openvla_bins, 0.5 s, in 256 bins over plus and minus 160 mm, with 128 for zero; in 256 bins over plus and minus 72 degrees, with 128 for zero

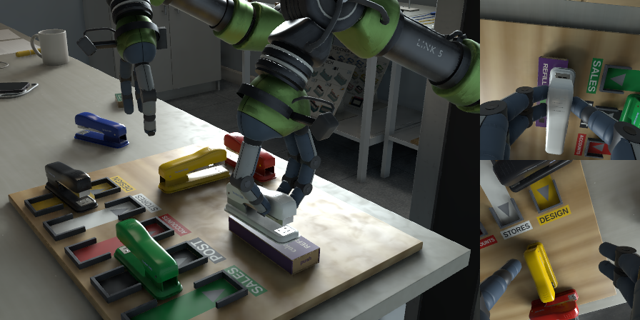R -154 -72 882, 1 92 40, -36 -37 86, 90, tips 0 -54 145, 12 52 147, -12 52 147. L 42 46 671, 4 90 43, -80 29 -53, 20, tips 0 18 144, 12 -19 146, -12 -19 146. Camera 1160, -1 -92 -40

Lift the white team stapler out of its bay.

128 128 128 128 128 128 182 128 128 128 128 128 128 128 128 128 180 128 172 129 128 129 10 128 128 128 128 128 128 128 128 128
